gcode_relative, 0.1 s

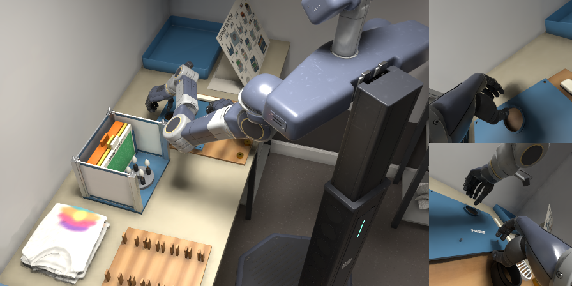R 504 45 862, 51 -1 -86, 86 -2 51, 31, tips 15 23 125, 24 70 125, 6 70 126, -10 40 66, -22 39 60. L 666 177 873, 8 -4 -100, -83 -56 -5, 34, tips 15 -22 124, 21 -71 125, 4 -72 125, -12 -72 121, -28 -74 109. Base. Camera -521 824 2055, 55 -42 -72, -61 -80 0

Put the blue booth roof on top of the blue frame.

T1 G91 G1 X-0.1 Y0.3 Z0.0 A0.0 B0.0 C0.0 S31.2
T2 G91 G1 X0.0 Y0.2 Z-3.4 A0.0 B0.0 C0.0 S34.4
